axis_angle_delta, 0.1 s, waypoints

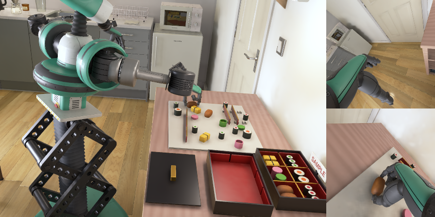R 575 -182 30, 1 0 -100, 91 -41 0, 35, tips 15 13 124, 15 83 126, 6 44 74, -10 40 66, -21 39 60. L 423 339 211, 0 0 -100, -98 -18 0, 96, tips 15 12 123, 21 -106 124, 4 -106 125, -13 -107 122, -28 -104 102. Base. Camera -503 -1208 689, 59 69 -43, 78 -62 7

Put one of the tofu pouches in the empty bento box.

right position: 0.0 0.0 0.2; rotation: -0.30 0.60 -0.74 0.7; gripper: 1.9; thumb: 0.0 0.4 0.0; index: 0.0 -0.4 0.0; middle: 0.0 0.0 -0.3; ring: 0.0 0.0 -0.2; little: 0.0 0.0 -0.2
left position: 0.1 0.0 0.0; rotation: -0.64 -0.32 -0.70 0.3
base: 0.0 0.0 0.0
